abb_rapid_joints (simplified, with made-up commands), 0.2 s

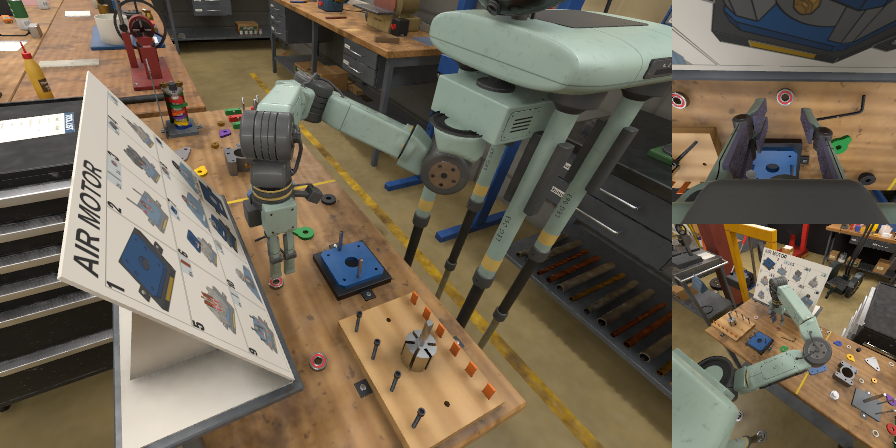R joints 48 105 -75 107 -70 99 -117, 673 62 55, -1 0 -100, -1 -100 0, 44. Torso joints 613. Base. Camera 812 504 524, -39 -66 -64, -89 46 7
MoveAbsJ [48.5,105.0,-75.1,107.1,-70.4,99.4,-117.3], v10, fine, tool0;
g_MoveTo 43.6;
Set_torso [613.2];
Set_base [0.0,0.0,0.0];

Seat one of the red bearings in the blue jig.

MoveAbsJ [48.6,103.5,-77.0,107.9,-73.0,97.7,-117.6], v150, fine, tool0;
Set_base [0.0,-0.1,0.0];
